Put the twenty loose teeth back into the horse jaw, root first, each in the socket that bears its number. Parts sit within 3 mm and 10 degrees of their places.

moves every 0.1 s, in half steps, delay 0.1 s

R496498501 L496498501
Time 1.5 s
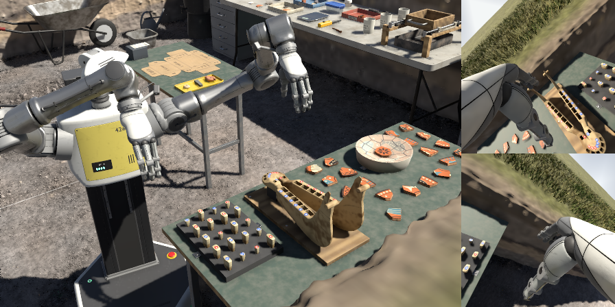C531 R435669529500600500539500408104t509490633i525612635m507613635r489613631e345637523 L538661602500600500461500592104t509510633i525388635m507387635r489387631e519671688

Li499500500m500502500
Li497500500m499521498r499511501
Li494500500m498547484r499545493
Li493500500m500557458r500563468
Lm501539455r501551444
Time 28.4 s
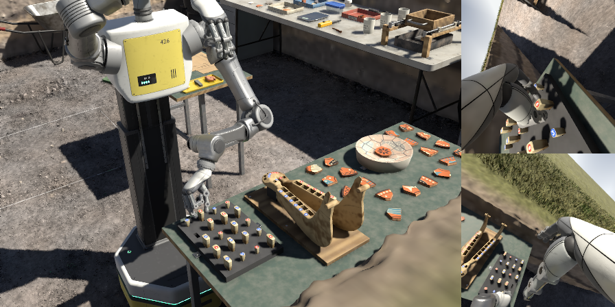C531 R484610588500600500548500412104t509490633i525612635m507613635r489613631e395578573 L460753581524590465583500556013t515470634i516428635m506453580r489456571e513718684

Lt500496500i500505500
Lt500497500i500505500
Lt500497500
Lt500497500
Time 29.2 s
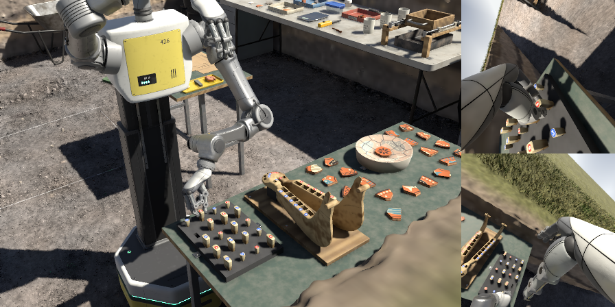C531 R484610588500600500548500412104t509490633i525612635m507613635r489613631e395578573 L460753581524590465583500556003t516464634i517437635m506453579r489456570e514718684

L499476502t501484494m500500497r500500497
L500454502t501484494m500500497r500500497
L506430501t501484495m500500497r500500497
L518414500500498500500t501484495m500500497r500499497
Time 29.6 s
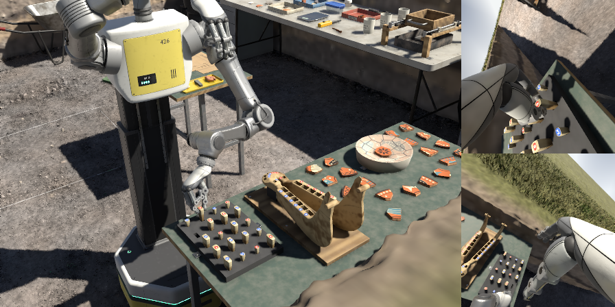C531 R484610588500600500548500412104t509490633i525612635m507613635r489613631e395578573 L460748581524590465583500556002t516463633i517437635m507453575r489456566e515717683

L549422501t501484495m500500497r500499497
L580440500500498500500t501484495m500500497r500499497e556462503
L598458498500496500500t501484495m500500497r500499498
L604470498500496502500t501484495m500499497r500499498
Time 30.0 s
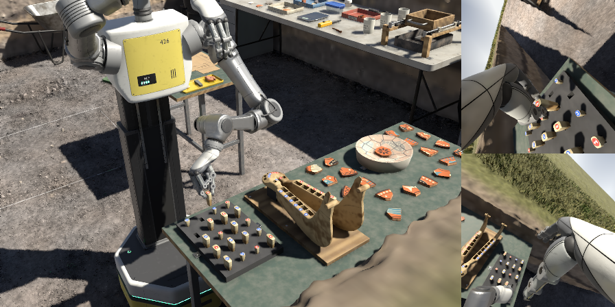C531 R483610588500600500548500412104t509490633i525612635m507613635r489613631e395578573 L470732581524590465582500557002t516463634i517437635m507453571r489455562e524710681

L607476500t501484495r500499499
L609478500500496500500t501485495r500499499
L608478498t501485495
L606478498500496500500t501485495
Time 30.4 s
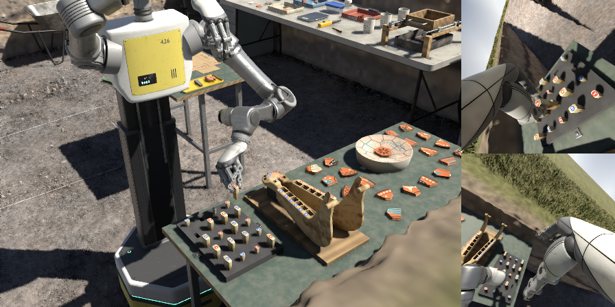C531 R484610588500600500548500412104t509490633i525612635m507613635r489613631e395578573 L494727580524591466581501559003t516463634i517437635m507452568r489454560e538700687

L606480498500494500500t501485495
L606484498t501485495
L606486498500496500500t501485495e531460519
L607486500498496500500t501485495e526464516
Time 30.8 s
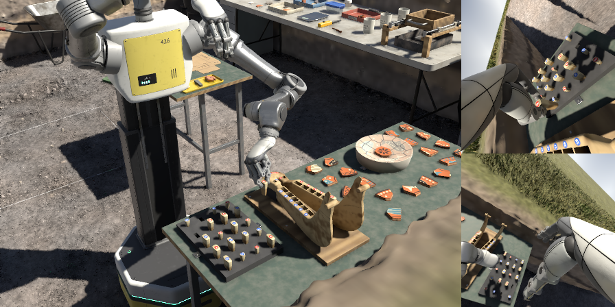C531 R484610588500600500548500412104t509490633i525612635m507613635r489613631e395578573 L517723580525591466579501562003t516463634i517437635m507452568r489454560e548690693

L609488500498496499500t501485495
L608490498500496498500t501485495
L606490498t501485495
L604492498500496500500t501485495
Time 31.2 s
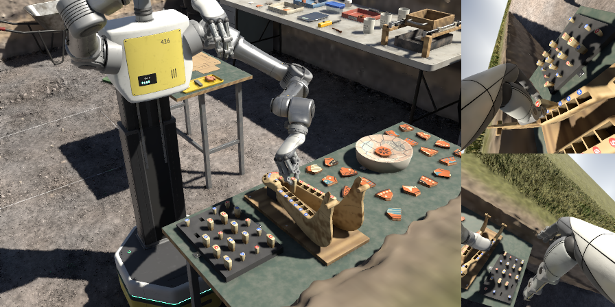C531 R484610588500600500548500412104t509490633i525612635m507613635r489613631e395578573 L542721579526591466577502564003t516463634i517437635m507452568r489454560e553681697

L597502500t501485495
L580514500
L545524500
L515530501
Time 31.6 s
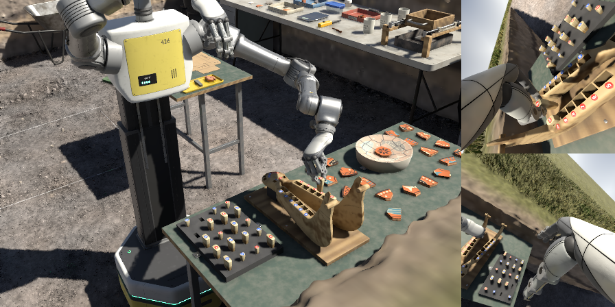C531 R484610588500600500548500412104t509490633i525612635m507613635r489613631e395578573 L563722579526591467576502565003t516463634i517437635m507452568r489454560e556676696

L499520502
L494506501
hold
hold
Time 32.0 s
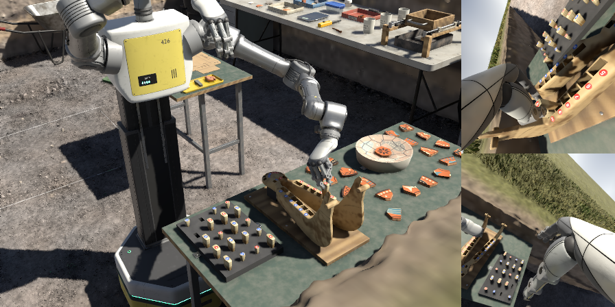C531 R484610588500600500548500412104t509490633i525612635m507613635r489613631e395578573 L565727579526591467576502565003t516463634i517437635m507452568r489454560e555678695

hold
hold
L496496501
hold
L496496501
L496496501
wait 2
L497504503
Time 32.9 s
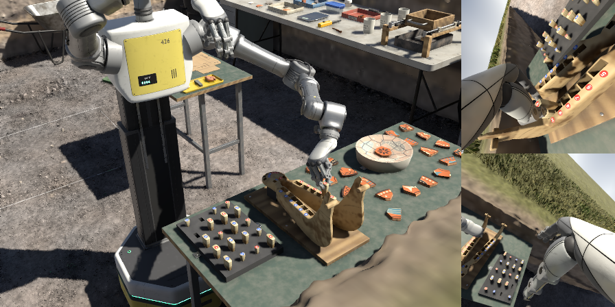C531 R484610588500600500548500412104t509490633i525612635m507613635r489613631e395578573 L565727579526591467576502565003t516463634i517437635m507452568r489454560e555678695

L499512502498498500500
L498520500
L498526500
L496530501
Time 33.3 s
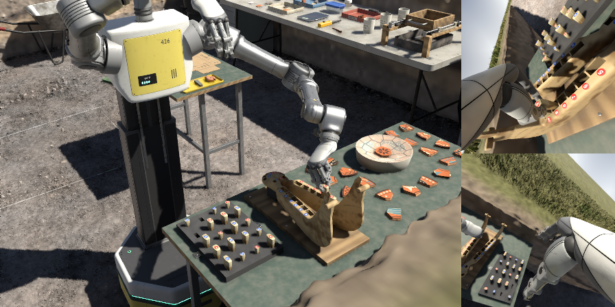C531 R484610588500600500548500412104t509490633i525612635m507613635r489613631e395578573 L565730579526590466575503566003t516463634i517437635m507452568r489454560e554679696

L496528501
L496520501
L499510502500500500500
L499502502
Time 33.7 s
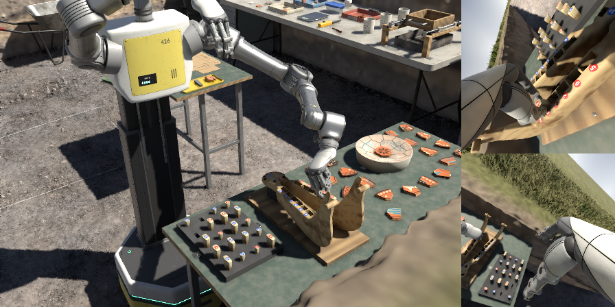C531 R484610588500600500548500412104t509490633i525612635m507613635r489613631e395578573 L565736579526590466575503566003t516463634i517437635m507452568r489454560e553682695

hold
L496498501
hold
Lt502488496i502511496
Lt501496499i501504499
Lt500501500i500499500
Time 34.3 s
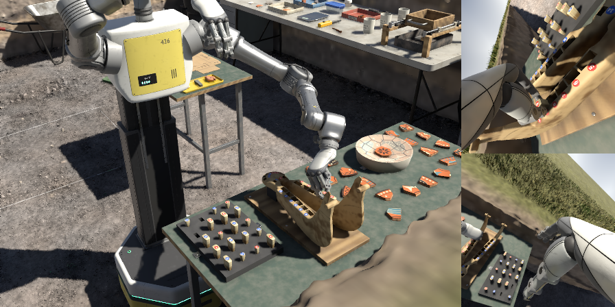C531 R484610588500600500548500412104t509490633i525612635m507613635r489613631e395578573 L565736579526591466575503566003t516463634i518437635m507452568r489454560e553682695

hold
Lt500501500
Li500499500
Lt499503500i499497500
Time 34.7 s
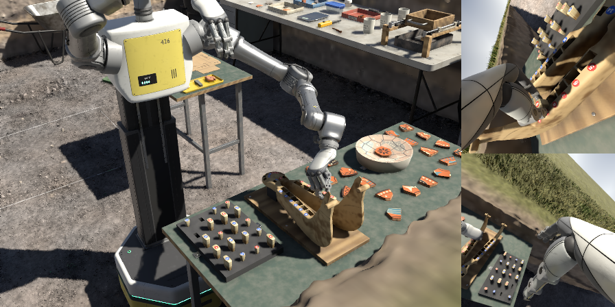C531 R484610588500600500548500412104t509490633i525612635m507613635r489613631e395578573 L565736579526591466575503566006t516466634i518435635m507452568r489454560e553682695

Lt499507500i499492500m500501503r500501503
Lt499506500m500500505r500501506
Lt499503500m500503506r500501506
L496494501m500501507r500501506
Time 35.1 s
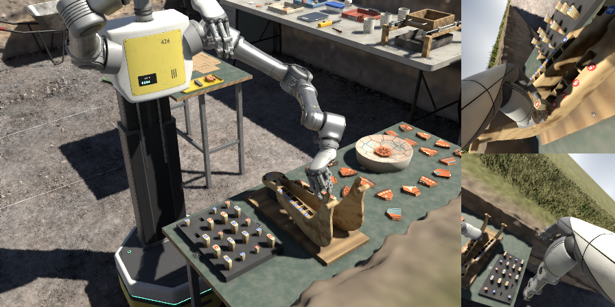C531 R484610588500600500548500412104t509490633i525612635m507613635r489613631e395578573 L565737579526591466575503566015t515472634i517428636m507452572r489455564e553682695

L496476501r500501505
L494458501m500499504r500501504
L473448498500502500500
L443450495m500499502
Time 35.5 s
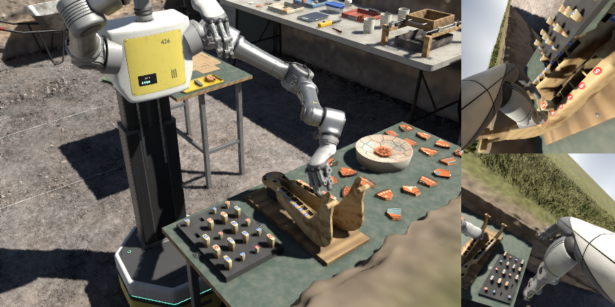C531 R484610588500600500548500412104t509490633i525612635m507613635r489613631e395578573 L564731579526590466575503566015t515472634i517427636m507454578r489456571e554681695

L418470492502502500500m500499502
L401492490502502500500
L393504490500504500500
L393506490500504500500
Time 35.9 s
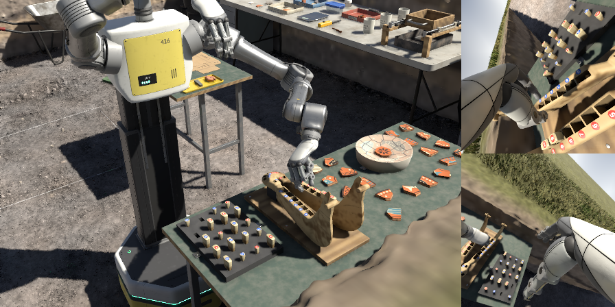C531 R484610588500600500548500412104t509490633i525612635m507613635r489613631e395578573 L546726577526591467577502564016t515472634i517427636m507453580r489456571e553681695

L395508489500504500500
L395508489500504500500
L393510490500504500500
L393512490500504500500
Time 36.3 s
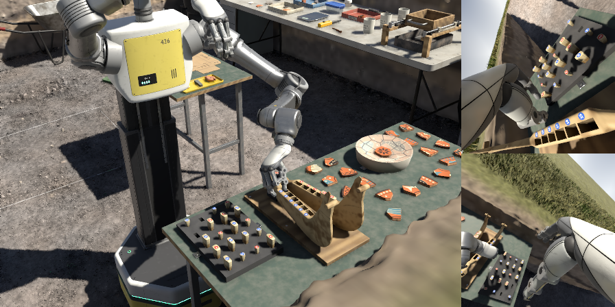C531 R484610588500600500548500412104t509490633i525612635m507613635r489613631e395578573 L524728574525591466578502562016t515472634i517427636m507453580r489456571e548689691

L395514489500504498500
L397516489500504498500e451544464
L397518489500504500500e447544465
L395522491500504500500e446540463
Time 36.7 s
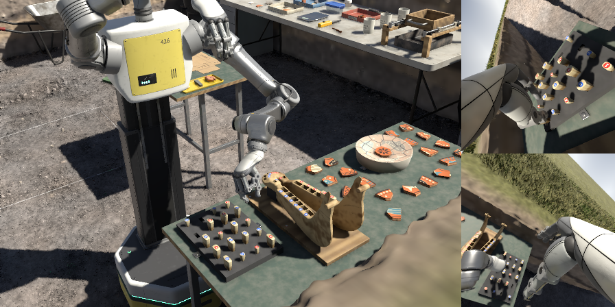C531 R484610588500600500548500412104t509490633i525612635m507613635r489613631e395578573 L502732572525591466580501560016t515472634i517427636m507453580r489456571e539698684

L395522491500504500500e446538463
L397524491500504500500e442536464
L403530490500504500500e439534467
L410540492
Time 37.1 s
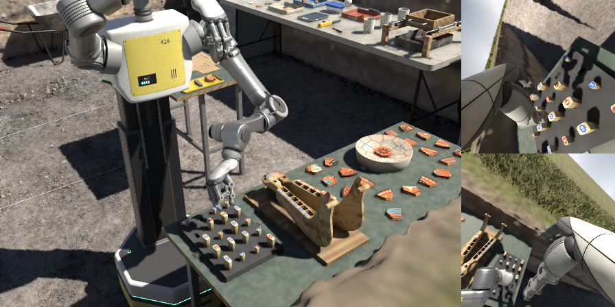C531 R484610588500600500548500412104t509490633i525612635m507613635r489613631e395578573 L480737569524591465582501558016t515472634i517427636m507453580r489456571e527706677

L437552496500502498500
L467558499
L488550501
L496534501
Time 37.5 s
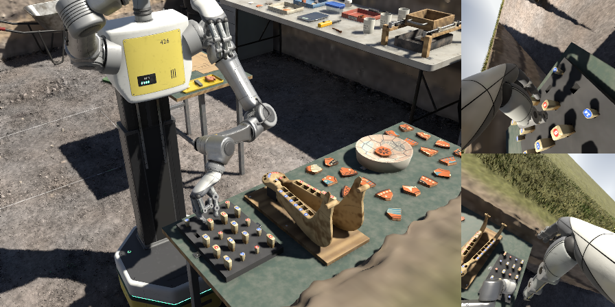C531 R483610588500600500548500412104t509490633i525612635m507613635r489613631e395578573 L468749568524591466582500557016t515472634i517427636m507453580r489456571e516713675

L500516502
L500504502
hold
hold
hold
